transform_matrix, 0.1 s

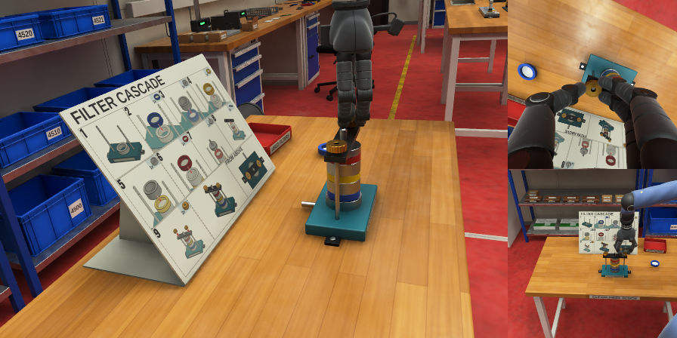R 769 -137 1013, 0 0 -100, 24 97 0, 20, tips 0 -22 177, 15 19 177, -15 22 178. Base. Camera 1040 574 1254, -11 -90 -41, -98 16 -9
matrix: -0.971 0.238 -0.003 0.769 0.238 0.971 -0.004 -0.137 0.002 -0.005 -1.000 1.013; gripper: 0.020; thumb: 0.000 -0.022 0.177; index: 0.015 0.019 0.177; middle: -0.015 0.022 0.178
base: 0.000 0.000 0.000

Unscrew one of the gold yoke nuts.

matrix: -0.984 -0.177 -0.002 0.770 -0.177 0.984 -0.004 -0.136 0.003 -0.004 -1.000 1.012; gripper: 0.005; thumb: 0.000 -0.014 0.174; index: 0.015 0.016 0.176; middle: -0.015 0.013 0.175
